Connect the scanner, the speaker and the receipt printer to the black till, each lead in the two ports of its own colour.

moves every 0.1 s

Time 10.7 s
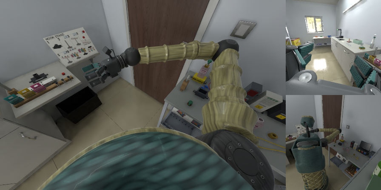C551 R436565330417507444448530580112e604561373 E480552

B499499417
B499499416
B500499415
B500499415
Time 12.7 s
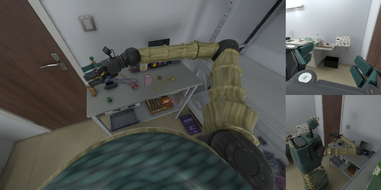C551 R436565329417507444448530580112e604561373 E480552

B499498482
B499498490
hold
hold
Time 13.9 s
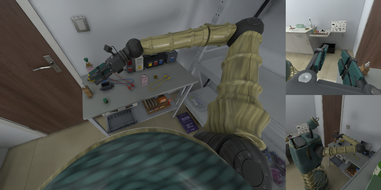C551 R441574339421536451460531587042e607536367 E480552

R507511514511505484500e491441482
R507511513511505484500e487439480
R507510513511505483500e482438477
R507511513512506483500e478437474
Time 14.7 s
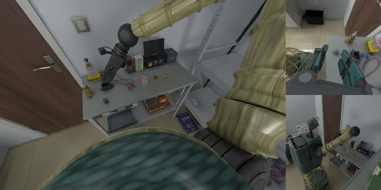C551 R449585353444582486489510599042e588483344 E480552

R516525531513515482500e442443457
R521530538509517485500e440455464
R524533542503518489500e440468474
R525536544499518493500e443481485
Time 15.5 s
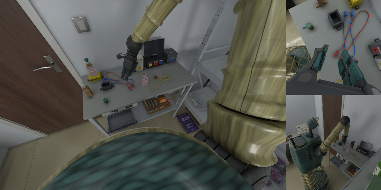C551 R470612388468595500537513592042e555470339 E480552

R524537540471509498500e522560559
R521535536474507496500e508556551
R516532530481506494500
R511527520489504494500
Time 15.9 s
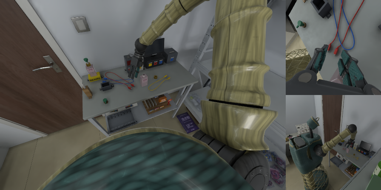C551 R478627403471590468549542576042e559493360 E480552

R505521510495503496500
R501513503
R500505500500500499500
hold
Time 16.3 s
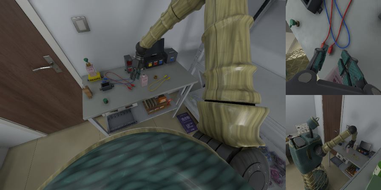C551 R480633406474590464553544573042e555498364 E480552

hold
hold
hold
R491506503
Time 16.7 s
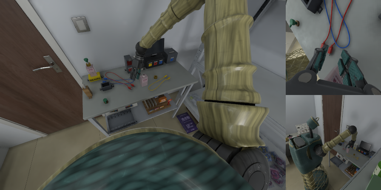C551 R480633407474590464553544573042e555498364 E480552

R480513507500499500500
R467523512500496499500e470525516
R458529515501494499500e462533519
R457529515501494500500
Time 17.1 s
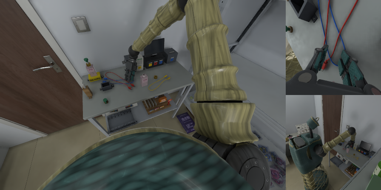C551 R465643412477590463548544576041e543508370 E480552

R463524513500496501500
R471523507500497501500
R479523503
R499501502498499499500 B500500500
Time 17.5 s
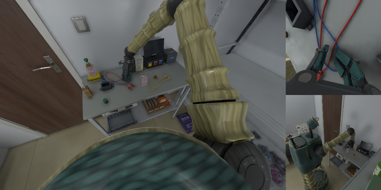C551 R459646415478591464547542578037e535513373 E480552

hold
hold
R500500501
hold
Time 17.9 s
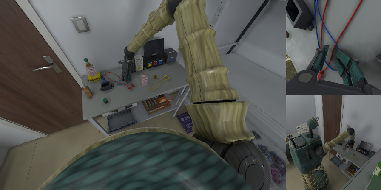C551 R459645415478591464547542577038e535513373 E480552

R501501501
R501500500
R502497500500499500500
R503487500502498500500
R506475501507496500500
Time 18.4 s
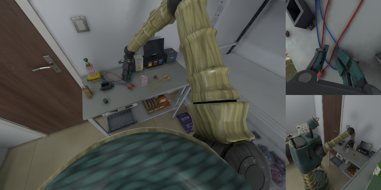C551 R459643415478591464546542579039e536511371 E480552

R513461501517493500500e511453474
R521454501525490500500
R527454502530488500500
R533460502530487498500
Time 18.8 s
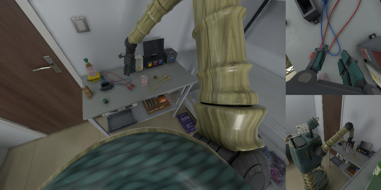C551 R468626416481598494534512593042e540487357 E480552

R540467502527485496500e504448451
R546474502523483494500e507460458
R553481502517482493500e515473469
R556488502511481491500e524482478
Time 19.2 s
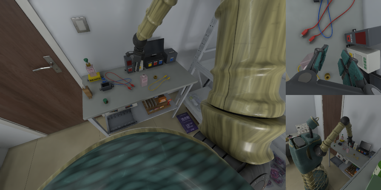C551 R488614417485596524509477597042e545469338 E480552

R558494502508480490500e529489486
R558498502506479489500e531493490
R558501501504479489500e534497493
R558504500502480488500e536501496
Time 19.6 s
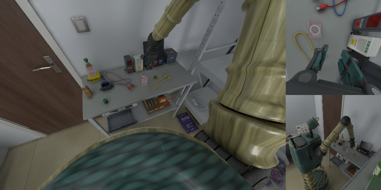C551 R513612417491595530475469592042e559466333 E480552

R559508501500481489500e540506499
R558513501499482489500e540510502
R555521501500483490500e531512505
R550527500501485491500e517512509
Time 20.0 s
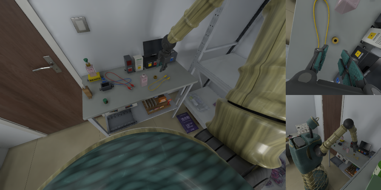C551 R537617417497596529447474581042e576470333 E480552

R539531501502488493500
R527529503502492494500
R515523504502495496500
R506515504502497498500
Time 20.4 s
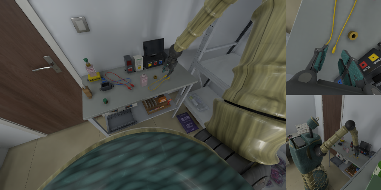C551 R550630418500595531434477571042e574474339 E480552

R502507502
hold
hold
hold
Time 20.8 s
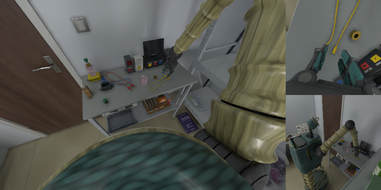C551 R551631419501595532433477571042e571475341 E480552

hold
hold
R499500500
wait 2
R498503502498500500486
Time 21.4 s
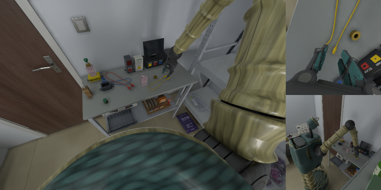C551 R551632419501595532433477571042e571475341 E480552

R497507504496500500500
R497514507491500500500
R496518509486499500500e541535520
R496519508483499500500
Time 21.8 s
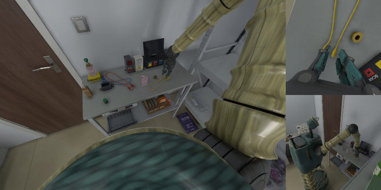C551 R549637422501598519433487573028e584485347 E480552

R495519507484499500500
R496517505487499501500
R497515503492500501500
R499511501
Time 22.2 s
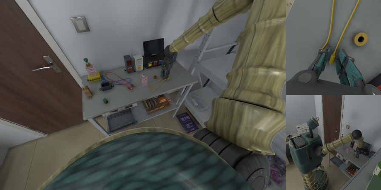C551 R548645424500600500432500573028e591498355 E480552

R499507500499500500500
R499503499
hold
hold
R500502499
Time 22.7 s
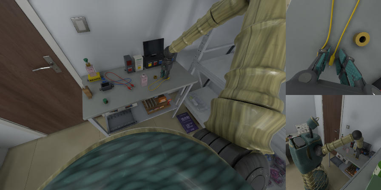C551 R548646425500600499432501573027e591499356 E480552

R499501499499500500472
hold
hold
R500501499500500500500
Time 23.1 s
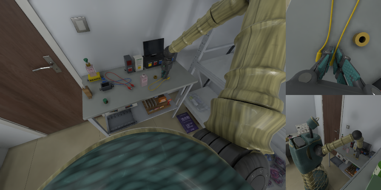C551 R548646425500600499432501573011e591500356 E480552

R500500499
hold
hold
R499489499500499500500e507497495
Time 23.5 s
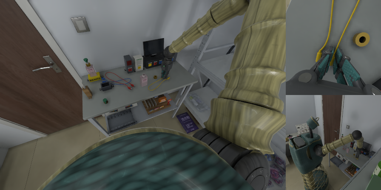C551 R548646424500600499432501573011e591499356 E480552

R496477500502496500500
R487466501512489500500
R477462503521482499500
R470469503523479497500e464459478
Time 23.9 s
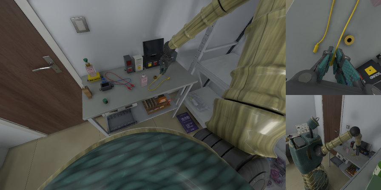C551 R541632426500598519419488558011e587488348 E480552

R466479504522479496500e458469486
R462489504516476496500e460480494
R455494503508471494500e472494503
R450498503502469492500e494510512
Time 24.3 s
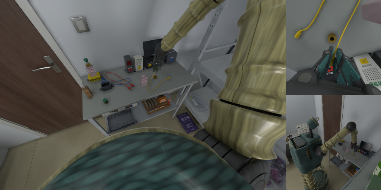C551 R523627427496593537403488519011e572479346 E480552

R450501503497469491500e513524520
R455505503490471492500
R462508503483476493500
R467510503479480493500
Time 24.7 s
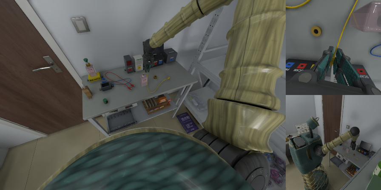C551 R505630429496598518402500481011e577493356 E480552

R472514509481483494500
R477517516484485495500e484545532
R485516517491491498500
R492512513497497500500
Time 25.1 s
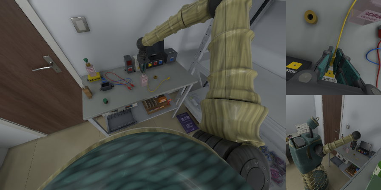C551 R497637435501600498407500464011e573511369 E480552

R496504506
hold
R500499500501500500500
hold
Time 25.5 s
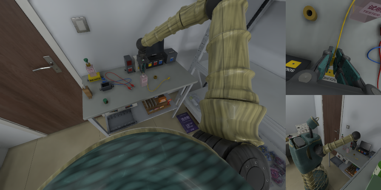C551 R496637436500600498407500463011e571513370 E480552

R500500501
R497500501501499500500
R494500502502499500500
R494500504
